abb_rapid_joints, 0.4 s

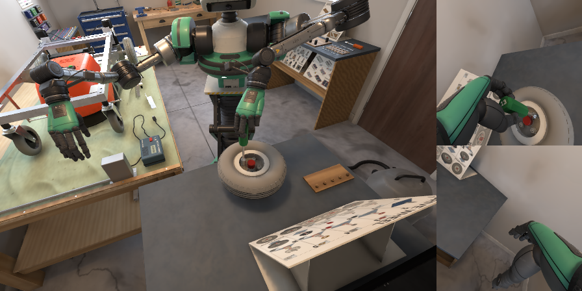R joints 64 52 -23 66 72 -87 -29, 584 -435 282, 0 0 -100, 89 46 0, 95, tips 15 -8 124, 21 102 126, 4 102 125, -12 103 122, -27 100 104. L joints 128 40 -120 114 80 -51 58, 489 61 258, 0 0 -100, -93 36 0, 23, tips 15 -28 124, 24 -68 125, 6 -66 125, -10 -42 56, -22 -42 51. Torso joints 320. Base. Camera 1016 50 690, -72 -11 -69, -8 99 -7
T_ROB_R: MoveAbsJ [64.1,51.6,-22.8,66.2,71.6,-86.9,-29.1], vmax, fine, tool0;
T_ROB_R: g_MoveTo 95.2;
T_ROB_R: Set_thumb [15.1,-8.4,123.9];
T_ROB_R: Set_index [20.8,101.8,125.5];
T_ROB_R: Set_middle [4.1,101.8,125.2];
T_ROB_R: Set_ring [-12.3,102.7,121.6];
T_ROB_R: Set_little [-27.4,100.5,104.4];
T_ROB_L: MoveAbsJ [127.9,39.7,-119.8,113.7,80.2,-50.5,57.9], vmax, fine, tool0;
T_ROB_L: g_MoveTo 23.3;
T_ROB_L: Set_thumb [15.3,-28.4,124.1];
T_ROB_L: Set_index [23.8,-67.8,125.2];
T_ROB_L: Set_middle [6.2,-65.6,124.5];
T_ROB_L: Set_ring [-9.7,-42.0,56.1];
T_ROB_L: Set_little [-21.6,-41.5,50.9];
Set_torso [320.2];
Set_base [0.0,0.0,0.0];

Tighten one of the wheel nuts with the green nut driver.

T_ROB_R: MoveAbsJ [64.4,51.5,-22.8,66.2,71.5,-87.0,-29.1], vmax, fine, tool0;
T_ROB_R: g_MoveTo 95.4;
T_ROB_R: Set_thumb [14.8,-9.4,124.2];
T_ROB_R: Set_index [20.9,102.4,124.9];
T_ROB_R: Set_middle [4.1,101.6,125.2];
T_ROB_R: Set_little [-27.8,101.9,103.6];
T_ROB_L: MoveAbsJ [110.8,46.3,-103.0,102.4,107.6,-50.2,-9.4], vmax, fine, tool0;
T_ROB_L: g_MoveTo 8.4;
T_ROB_L: Set_thumb [17.0,-41.3,120.2];
T_ROB_L: Set_index [22.7,-59.8,123.2];
T_ROB_L: Set_middle [6.1,-60.8,122.8];
T_ROB_L: Set_ring [-9.8,-42.4,55.8];
T_ROB_L: Set_little [-20.9,-40.7,51.5];
Set_torso [318.6];
